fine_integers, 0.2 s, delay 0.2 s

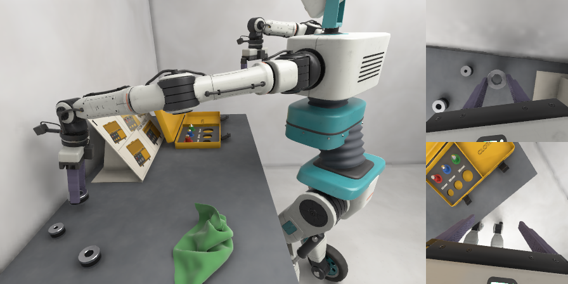R 435 -69 245, 0 0 -100, 0 -100 0, 128. L 406 766 62, 9 18 -98, 89 -45 0, 55. Base. Camera -311 823 497, 69 -58 -43, -65 -76 -3
43505,-6920,24465,31410,0,-24,12800,40581,76554,6158,-25757,-15770,-2681,5548,0,0,0

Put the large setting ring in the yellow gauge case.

43453,-6995,24490,31421,0,-9,12800,38377,69456,11299,-25746,-15785,-2724,4547,-29,-11,3
